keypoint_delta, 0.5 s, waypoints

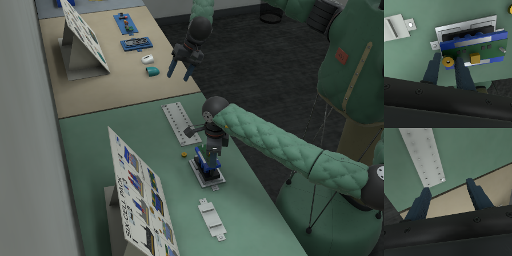R -38 926 1433, -39 91 -14, -86 -42 -31, 64. L 89 1005 1043, 0 100 0, 7 0 100, 27. Base. Camera 1886, 1 64 77, 100 -2 0

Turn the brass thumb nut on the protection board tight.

R499500500501501500501501500 L501500500456499479541500521 B500500500
